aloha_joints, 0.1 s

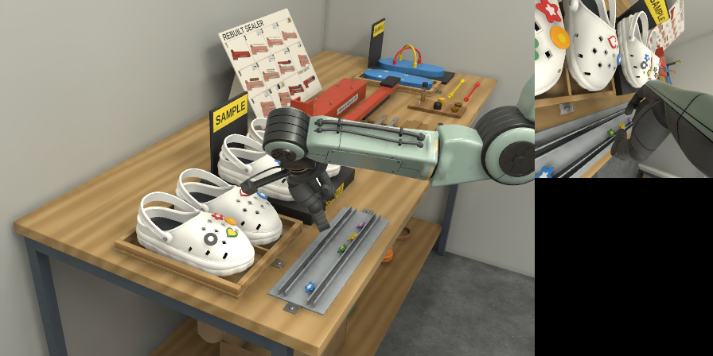R joints -31 24 72 -38 -110 60, 543 146 54, -41 -23 -88, 66 -75 -11, 20, tips 22 29 129, 22 84 131, 8 52 89, -14 49 80. Torso joints 771. Base. Camera 76 963 644, 52 -71 -47, -80 -60 2
[-0.539, 0.412, 1.257, -0.657, -1.914, 1.052, 0.18, 0.022, 0.029, 0.129, 0.022, 0.084, 0.131, 0.008, 0.052, 0.089, -0.014, 0.049, 0.080, 0.771, 0.000, 0.000, 0.000]

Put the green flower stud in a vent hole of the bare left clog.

[-0.528, 0.458, 1.135, -0.644, -1.968, 1.185, 0.18, 0.022, 0.028, 0.129, 0.023, 0.084, 0.131, 0.008, 0.052, 0.089, -0.014, 0.049, 0.080, 0.771, 0.000, 0.000, 0.000]
